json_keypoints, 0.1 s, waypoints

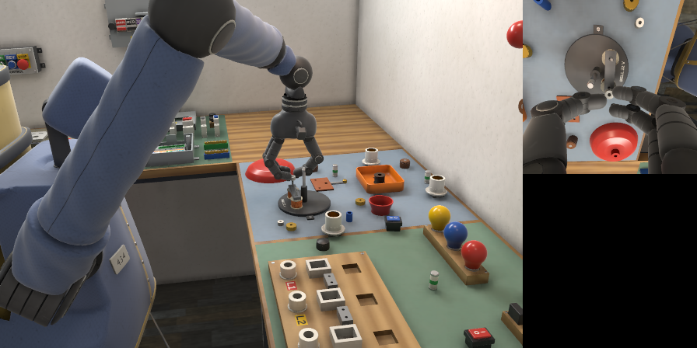R 548 159 66, -6 2 -100, -99 -14 6, 5, tips 0 -16 159, 15 13 161, -15 10 159. Base. Camera 509 -975 571, -3 92 -40, 100 1 -4
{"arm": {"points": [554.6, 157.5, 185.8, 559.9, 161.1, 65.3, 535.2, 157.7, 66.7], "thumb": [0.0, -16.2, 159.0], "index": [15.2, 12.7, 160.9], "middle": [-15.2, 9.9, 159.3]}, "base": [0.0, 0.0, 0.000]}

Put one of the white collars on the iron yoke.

{"arm": {"points": [554.0, 157.3, 175.2, 556.9, 160.6, 54.9, 537.1, 158.0, 56.0], "thumb": [0.0, -13.8, 157.7], "index": [15.2, 9.6, 159.7], "middle": [-15.2, 9.6, 159.2]}, "base": [-0.8, -0.1, 0.000]}
